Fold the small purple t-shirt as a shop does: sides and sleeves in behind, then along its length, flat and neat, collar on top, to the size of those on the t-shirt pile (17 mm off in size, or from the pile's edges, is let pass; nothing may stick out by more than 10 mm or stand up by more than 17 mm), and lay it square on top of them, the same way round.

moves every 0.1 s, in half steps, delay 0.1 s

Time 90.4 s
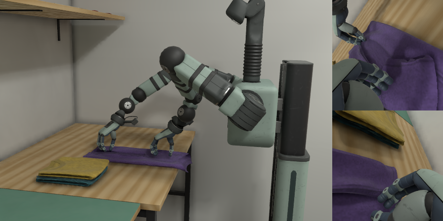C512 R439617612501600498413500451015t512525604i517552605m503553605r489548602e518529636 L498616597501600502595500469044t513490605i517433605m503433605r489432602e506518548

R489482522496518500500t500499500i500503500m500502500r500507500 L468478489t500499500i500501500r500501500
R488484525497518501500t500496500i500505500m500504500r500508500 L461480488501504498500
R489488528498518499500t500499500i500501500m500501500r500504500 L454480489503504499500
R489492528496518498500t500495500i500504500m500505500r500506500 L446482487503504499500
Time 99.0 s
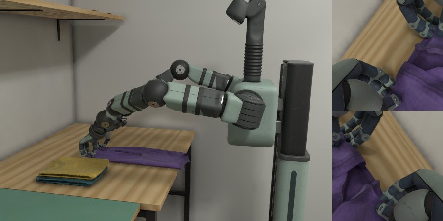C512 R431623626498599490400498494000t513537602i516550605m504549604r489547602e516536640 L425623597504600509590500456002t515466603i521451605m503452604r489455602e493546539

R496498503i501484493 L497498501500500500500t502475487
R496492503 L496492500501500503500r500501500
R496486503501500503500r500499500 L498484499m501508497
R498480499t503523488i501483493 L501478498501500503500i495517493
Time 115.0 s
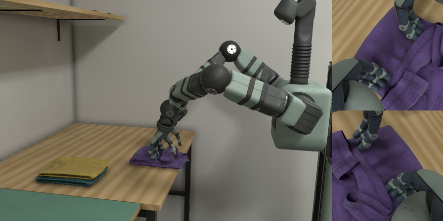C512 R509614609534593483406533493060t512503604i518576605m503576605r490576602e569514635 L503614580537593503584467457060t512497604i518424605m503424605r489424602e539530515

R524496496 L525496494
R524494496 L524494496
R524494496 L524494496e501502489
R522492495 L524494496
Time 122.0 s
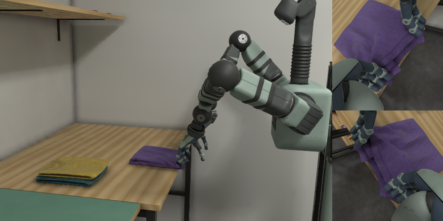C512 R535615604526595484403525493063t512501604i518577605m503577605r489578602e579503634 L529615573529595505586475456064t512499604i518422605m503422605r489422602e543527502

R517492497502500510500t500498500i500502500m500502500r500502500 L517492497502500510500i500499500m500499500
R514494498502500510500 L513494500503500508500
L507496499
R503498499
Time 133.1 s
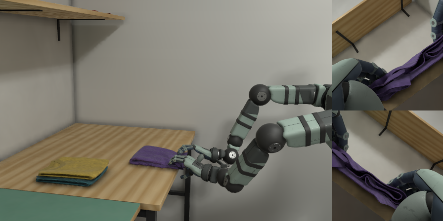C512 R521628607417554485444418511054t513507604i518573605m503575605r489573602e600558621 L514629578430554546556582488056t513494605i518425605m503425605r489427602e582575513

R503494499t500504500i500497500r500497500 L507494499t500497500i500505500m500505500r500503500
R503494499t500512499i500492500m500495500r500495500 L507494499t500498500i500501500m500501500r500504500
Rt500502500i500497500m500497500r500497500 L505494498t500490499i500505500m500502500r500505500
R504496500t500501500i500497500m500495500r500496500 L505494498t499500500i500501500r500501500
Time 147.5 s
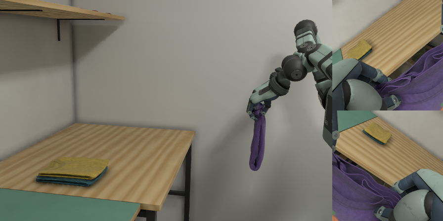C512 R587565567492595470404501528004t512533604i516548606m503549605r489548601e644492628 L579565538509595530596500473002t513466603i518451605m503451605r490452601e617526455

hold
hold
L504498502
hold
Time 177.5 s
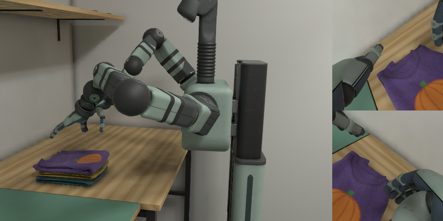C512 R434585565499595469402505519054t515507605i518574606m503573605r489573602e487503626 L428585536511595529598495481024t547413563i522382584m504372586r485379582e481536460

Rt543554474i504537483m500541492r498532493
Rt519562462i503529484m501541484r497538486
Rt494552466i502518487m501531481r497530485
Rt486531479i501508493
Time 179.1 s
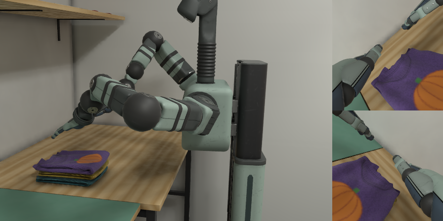C512 R437589567495594467401492491025t547587563i523621581m504629586r485622582e486507639 L430589533508594532589508455025t547413562i522379582m504371586r485378582e490546451

R512514508498472513500 L507512490505526512500
R511514510500472513500m500501498 L508514493505528512500
R509514509500472513500 L508514493505528512500
R510514507498472513500 L509514491505528512500
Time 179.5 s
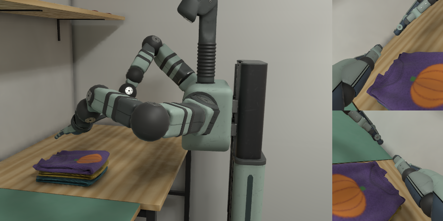C512 R439592568493594465406483472024t547587563i523621581m504627588r485622582e485513648 L431592530507594534577517439025t547413562i522379582m504371586r485378582e494550448

R511516505497470514500 L509516491505528513500
R511518505499468515500 L508518493506528514500
R510518507499468515500 L507518495507530512500
R508520506500470513500 L510518494505530512500
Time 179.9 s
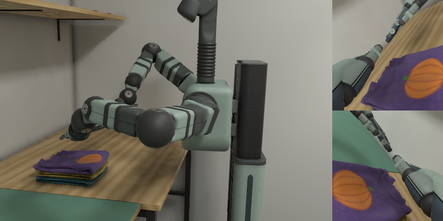C512 R440595569492592463417473452024t547587563i523621581m504627589r485622582e484522658 L433595529505593538561527425025t547413562i522379582m504371586r485378582e496553447

R509520504498470513500 L509520495505530513500
R510520503497470514500e496548531 L509520495505528512500
R510520503499470515500e496546527 L509520495505528512500
R508520502499470515500e494538517 L508520497505528512500
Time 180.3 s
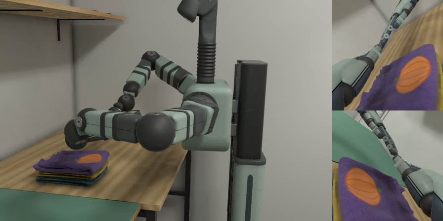C512 R442600569491591460433465435024t547587563i523621581m504627589r485622582e483531664 L434600527506591540541535415025t547413562i522379582m504371586r485378582e495554447

R509520500498472513500e495530511 L508520497505528512500
R508522502498472513500 L510520498505526512500
R509520500500472513500 L510518498505526512500
R507518499500474513500 L510518498505524512500
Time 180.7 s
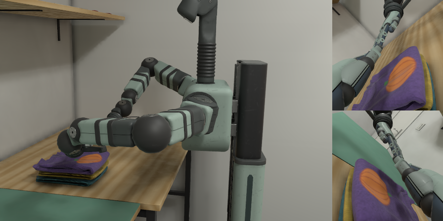C512 R443604569491590457452458423024t547587563i523621581m504627589r485622582e482537666 L436604527506590543519541411025t547413562i522379582m504371586r485378582e493556448

R509520500499476511500 L507518499504522511500
R507518499499478511500 L506518501505522509500
R507516499500480509500 L506516501505522509500
R507516499498480508500 L507514499503520508500
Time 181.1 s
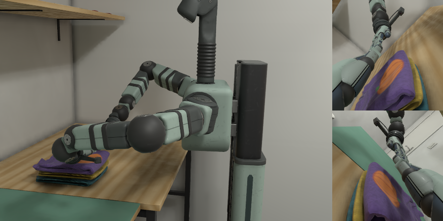C512 R445608569491589455470455416024t547587563i523621581m504627589r485622582e480540665 L437608526507589545501546411025t547413562i522379582m504371586r485378582e489556450

R506514501498482508500 L507514499503516508500
R506512501499484506500 L506512501503514508500
R504508500500488504500 L504508500502510505500
hold
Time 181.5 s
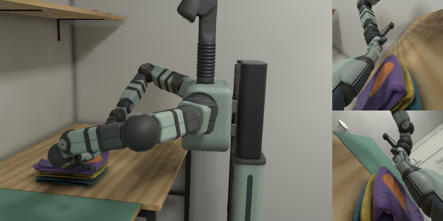C512 R446611568492588454483453413024t547587563i523621581m504627589r485622582e479542664 L438612526507588547487547413025t547413562i522379582m504371586r485378582e486556452

L502498501500502500500
L504498502
hold
hold
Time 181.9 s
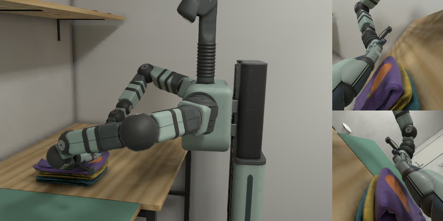C512 R446612568493588454484453413024t547587563i523621581m504627589r485622582e479542664 L438612526508588547486547413025t547413562i522379582m504371586r485378582e486556452

hold
R499500502
hold
R499500502
hold
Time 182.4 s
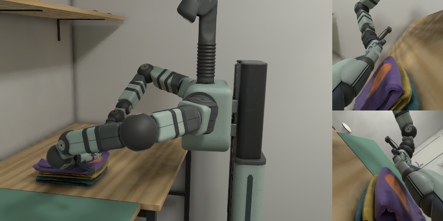C512 R445612568492588454484453413024t547587563i523621581m504627589r485622582e478542664 L438612526508588547486547413025t547413562i522379582m504371586r485378582e486556452

hold
R504510502 L502510501
R504522502 L502522501e493516505
R502528501 L502528501
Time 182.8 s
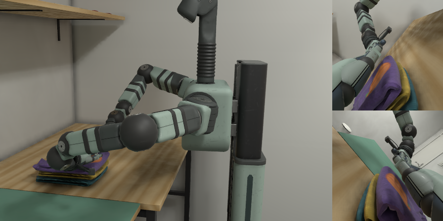C512 R445614569493588454484453413024t547587563i523621581m504627589r485622582e478544664 L438614526508588547486547413025t547413562i522379582m504371586r485378582e486557452

R502526501 L502526501
R502524501 L502524501
R502520501 L501520503
hold
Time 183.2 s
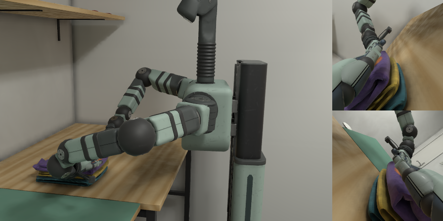C512 R445620568492588454484453413024t547587563i523621581m504627589r485622582e476547663 L438620526508588547486547413025t547413562i522379582m504371586r485378582e484559453

R502502501 L502502501
hold
hold
R502502501 L502500501
R502506501 L502504501
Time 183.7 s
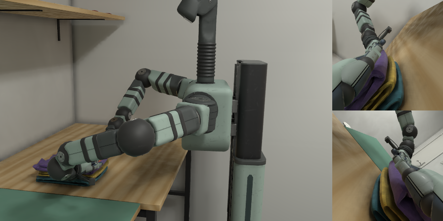C512 R445621568493588454484453413024t547587563i523621581m504627589r485622582e476548663 L438620526508588547486547413025t547413562i522379582m504371586r485378582e484559453

R501508503 L502508501
R501508503 L502508501
R502508501 L502508501
R502508501 L504508502
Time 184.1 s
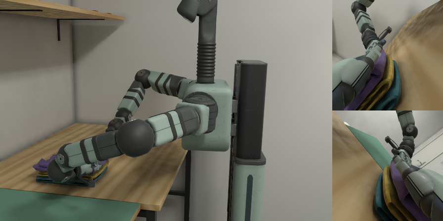C512 R445622568493588454484453413024t547587563i523621581m504627589r485622582e476549662 L438622526508588547486547413025t547413562i522379582m504371586r485378582e484560454

R502508501 L504510502
R502508501 L502510501
R502508501 L502508501
R502508501m500503496 L502508501
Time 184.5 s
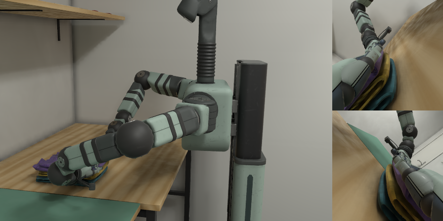C512 R445624568492588453484453413024t547587563i523621581m504627588r485622582e475550662 L438624526508588547486548413025t547413562i522379582m504371585r485378582e483561454

R502508501m500503496 L502508501
R502508501m500503495 L502508501
R502506501 L502508501i500500499
R501506503m500502495 L502508501r501501501
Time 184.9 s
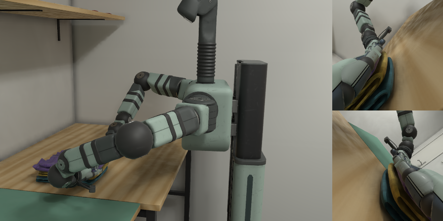C512 R445625568492588453484453413026t547587563i523621581m504629585r485622581e475551662 L438626526508588547486548413025t547413562i522379581m504371585r485377580e483561454

R501506503502500501500m500502495 L502506501m500501501
R502506501m500502495r500499501 L502506501i500500499r501502502
R502506501m500502495 L502506501i500500499m500501502
R502506501i500499500m500502494 L502506501i500500498r500503503
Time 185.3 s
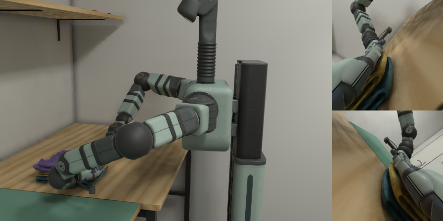C512 R445626568492588453485453413027t547587563i523621581m504631583r485623581e475552661 L438626526508588548486548414026t547413562i522379581m504370584r485377580e483562454

R502508501m500503493r500498502 L502506501i500500498
L502508501i501501498r500503504
Rm500499501 Li501501497m500503503
Ri499498502m500497505r500497504 Li501501497r501504505
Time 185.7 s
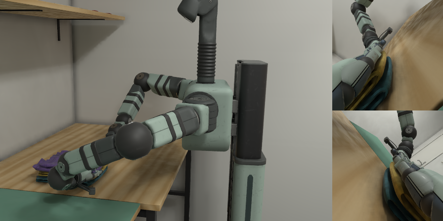C512 R445627568492588453485452413028t547587563i523621580m504633578r485623580e475552661 L438627526508587548486549414026t547413562i523378578m504370584r485376580e483562455

Rm500497506 Li500501499
Rm500498504r500496504 L502504501r501505505
Ri500498503m500498504r500496505 Li500501502r501505506
R502506501m500497504r500496504 Li500501503r501505506
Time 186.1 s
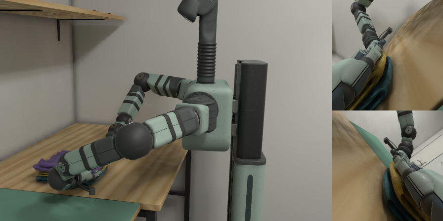C512 R445626568491588453485452413026t547587563i522621580m504631583r485623580e475552661 L438627526507587548486549414026t547413562i523378577m504370584r485377580e483562455

R504508502m500497504r500496505 L502506501i500501503m499504504r501506506
Rm500497504 L502508501i500502504
R502510501r500496504 Li499502504
Rm500497504r501495505 Li499503505r500506507
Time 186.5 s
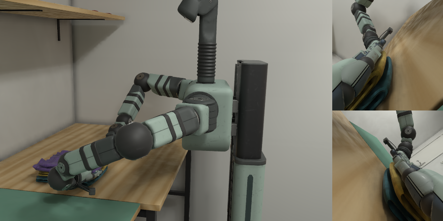C512 R445626568491587452485452414026t547587563i522620581m504630584r485622581e475553661 L438627526507587548485549414026t547413562i523378579m503371585r485377580e482562455

Rm500497503 Lm500504504
Rm500496504 Lm500504505
R503510504 L502510501r501507507
R503512504
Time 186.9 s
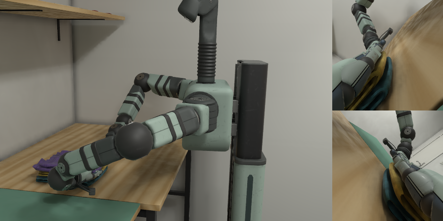C512 R445626568491587452485451414025t547587563i522620582m504629586r485621582e475553661 L438627526507587549485549414025t547413562i523379580m503371585r485378581e482562455

Rm500497502
Rm500497502 Li499503504
Rm500497502 L503508499r501507507
Rm500497501
hold
Rm500498500 Lm500504504r502507507
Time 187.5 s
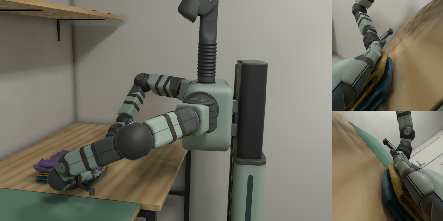C512 R445626568491587452485451414025t547587563i522620581m504629585r485622581e475553661 L438627526507587549485549414025t547413562i522379581m503371586r485378581e482562455

Ri500499502m500498500
Rm500498501 Li500503504
R504506502 L503506499
R504496502m500500501r501495506 L503496499i500503503r501507508
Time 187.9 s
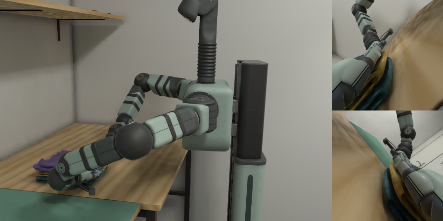C512 R445627568491587452485451414026t547587563i523622580m504629583r485622581e475553661 L438627526507587549485549414025t547413562i522379581m503371586r485378581e483562455

R504484502 L503484499492498498500i500502502m501504504
R504472502504500497500m500499502 L503472499r501506506
R504462502504500497500i500499500m500499502 L503464499494500499500i500500499m500501502r501504504
R504458502m500500502r500500501 L502458501496500500500m500498499r501501501
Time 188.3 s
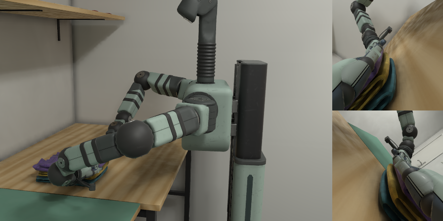C512 R445622569492588454484453413024t547587563i522619583m504628585r486618586e476548662 L438622526508588546486547413021t547413562i522383586m504375589r486384588e484559453

R504460502502500501500r500503497 L502458501i500497496m500497497r500496496
R504466502502500501500i500499500r499504496 L502464501498500499500m500498497r499495495
R502474501i500503496 L502472501498500499500m500500499r499495495
R503486499501500498500r500502498 Lm500501500r499497497
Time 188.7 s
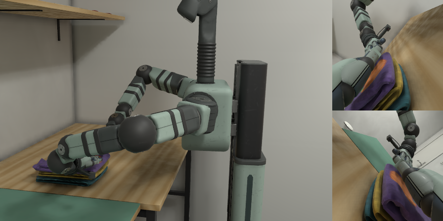C512 R446615569492589455484455412023t547587563i522616587m504629586r485621583e478542663 L438615526508589545486545412022t547413562i522383586m504374589r486380584e485556453

Rr500502498 Lm500497496
Lr500499498
Rm500500499 Lr500499498
Lr500499499
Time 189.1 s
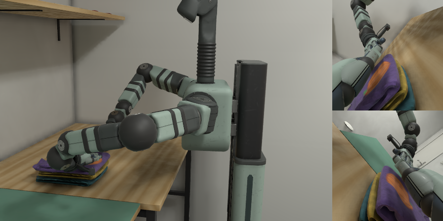C512 R446614569493589456484455412024t547587563i522618585m504629586r485622582e478542663 L438614526508589544487545412022t547413562i522383585m504374589r485378582e485556453

R501498503 L502498501r500501500
R487500505500502500500 L487500505500498500500m500501500r500501501
R465502507 L463502507m500498497
R454506508499502502500 L453504510498496499500m500501500
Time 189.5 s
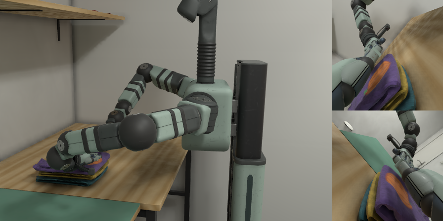C512 R442614569493589456483455412024t547587563i522618585m504629585r485622582e477542662 L434614526508589544487545412021t547413562i522383585m504375591r485378582e483556454

R455508509499504502500 L454508511m500496495
R465510507500504500500 L463510508499498502500
R475512506 L473512505499498502500i500497497
R485514504 L483514503
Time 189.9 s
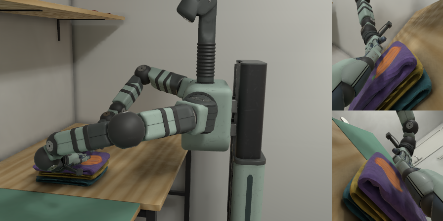C512 R434616571492589456481455413024t547587563i522618585m504629585r485622582e475545660 L425616528507590544489544411022t547413562i522382585m504374590r485378582e477557459

R491516505 L492516503500498500500
R496520503500502500500 L496520503i500498498
R499524502 L499522502i500498497
R499528502 L499528502
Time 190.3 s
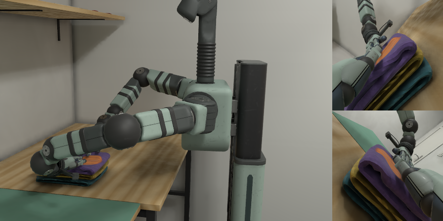C512 R432620571492589456481455413024t547587563i522618585m504629585r485622582e474548659 L424620528507590544490544411023t547413562i522380582m504374589r485378582e475559461

R499532502 L501532503
R500524500 L502522501i500499499
Ri500499500 L503510499m499497496
Ri501500499m500500501r500501499 Li501499498m499500499
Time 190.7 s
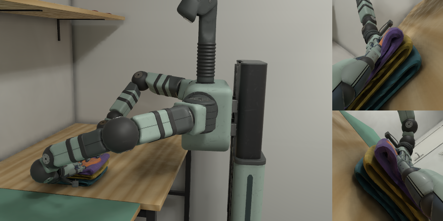C512 R432625571491589455481454413024t547587562i522620583m504629585r485623581e473551658 L424625528507589545490545411024t547413562i522379581m504372587r485378581e474561462

Li501499498m500500499
Ri501500498 Li501499498m500500498
Ri501500498 Lt499500500m500500498
Ri501501497r499499500 Lm499499497r500501501
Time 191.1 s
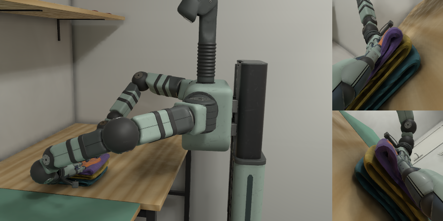C512 R432625571491589455481454413025t547587562i522620583m504629586r485624580e473551658 L424625528507589545490545411024t546413562i522379581m504372587r485378581e474561462

R504506502t499500501i501501496 L502504501i501499497m499499496
Rm500500499r499498501 L502506501
R502508501i501502494r500497501 L502506501i501499497m499499494
Rt501499501i500501496m500499500r500497502 L502506501t500500501i500502500r500501502
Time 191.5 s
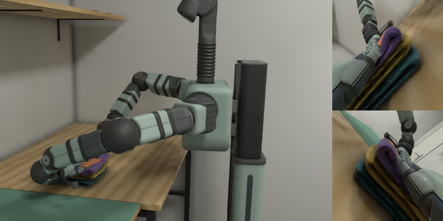C512 R432625571491589455481454413025t546588562i523621578m503630584r485622580e472551658 L424626528507589545490545411026t546413562i523378578m503371583r485378581e474561462

R504506502i500503496r500497503 Lm500500499
Ri500499503m501499502 L502506501t500500501i500501501m501501503r500502503
R504508502i500498505m501499502 Li500499500m501501504r500502502
Rr501496505 L503508499t500501501m500501504
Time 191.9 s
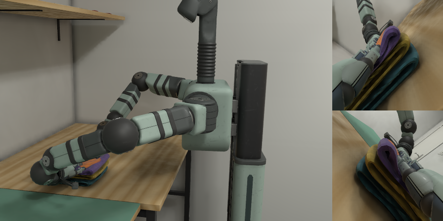C512 R432626571491589455481454413026t546588562i523622578m504630585r485621581e472551658 L424626528506589545490545411026t546412562i523378577m503370582r485377581e474561462

R504510502i500499503m501498502 Li499501502m500503505
Ri499499502r501496505 Li499503504m500502504r500501501
Ri499498502r501497504 L504510502t501501501i499504506r500501500
Ri499498503 Li499505506
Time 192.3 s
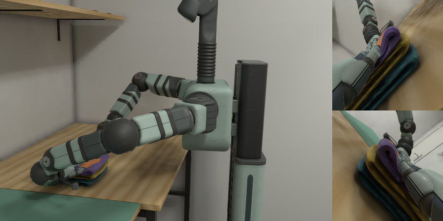C512 R432626571491589455481454414025t546588562i523621581m504629585r485621582e472552658 L424626528506589546490546412026t546413562i522379580m503370585r485378581e474562462

Rm500498502r501498503 Lr500501500
Li499504505m501502503r500501499
Ri499498502 Lr500501499
Lt500501501m501503503r500501498
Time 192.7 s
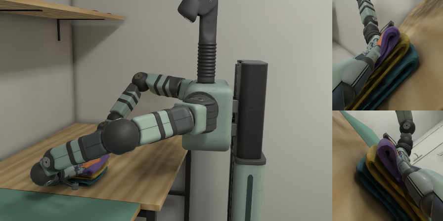C512 R432626571491589454481454414025t546588562i522621581m504629585r485622582e472552658 L424626528506589546490546412025t546413562i522379581m504370585r485378581e474562462

Lr500500498
Rt501498501 Lt499500501i500504504r500500497
Ri500498502 Lt499500501r500502500
Lt498500500i500504504
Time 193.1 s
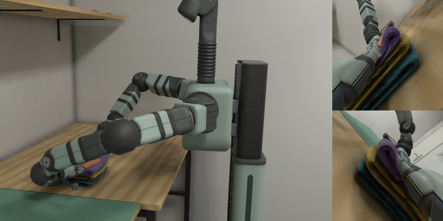C512 R432626571491589454481454414025t546587562i522621581m504629585r485622582e472552658 L424626528506589546490546412024t545413563i522380581m504371586r485377578e474562462

Rm501499502 Lm501502501r500502502
R503510504t502499502 Lt498500500m501502501
Lt498500501m501502500r501502503
Rt501499502 L503510499r501501503
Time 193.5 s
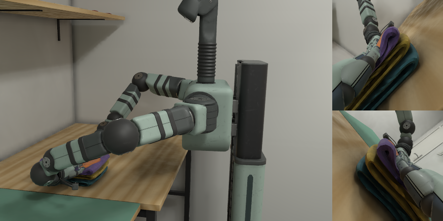C512 R432626571491589454481454414025t547587562i523621581m504629586r485622582e472552658 L424626528506589546490546412024t544412562i522380581m504371586r485378579e474562462

Lm500502499r501502504
L502508501496500500500r501503505
Ri499498502m500498502 Lr501504506
Lm500499500r501503504
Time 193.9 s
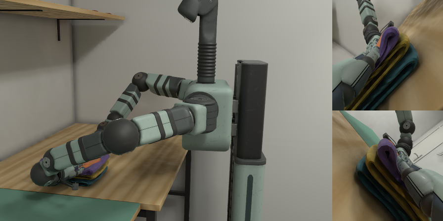C512 R432626571491589454481454414025t547587563i523621581m504629586r485622582e472552658 L424626528506589546490546412024t543412562i522379581m504372583r485378581e474562462

Li500504505
Lt499500500m500500501
Lm500502503
Lm500503504r500503504
R504498502t501499501 L502494501m500503504
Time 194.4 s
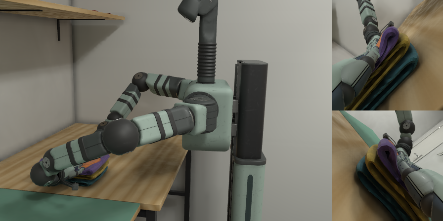C512 R432625571491589454481454414025t547587563i522620581m504629586r485622582e472552658 L424626528506589546490547412024t543412562i522379581m504371584r485378581e474562462

R503480504 L502476501i500505505m500503504
R501470503m500499501r500498502 L502466501
R502464501i500500501 L502462501t503500501i500502502m500499500
R502468501t500500499i501501499m500501499r500501499 L502468501t504500500i500498498m500498498r500498498
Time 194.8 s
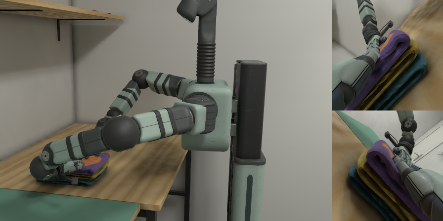C512 R432620571492589456480455413024t547586563i522619583m504627587r486619584e474547659 L423620528507589545490545411021t543412562i522384586m504373588r485381585e475558461

R497474501t499501499m500501498r500502498 L499476502i500496496r500498497
R486482502499502502500i500501499r500502498 L487482505500496500500
R473486505i500501499m500501499 L474486507500494500500t501500500i500498497r500498497
R465492507499504502500 L467492508500494500500r500498497
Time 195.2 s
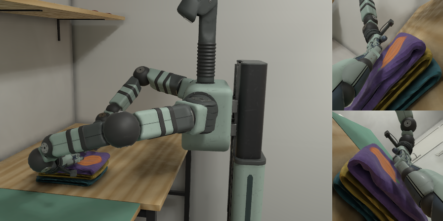C512 R428616572490589456480455413025t546587563i522621581m504628585r485621582e474545658 L420616529506589544492545411024t547412562i522380582m504372586r485380585e474557462

R463496507 L465496507501494503500
R463502507500504500500 L465500507501492503500t499500500
R465506507500504500500 L465506507500492500500t501500500
R475510506499504502500 L474510507500496500500t500500501
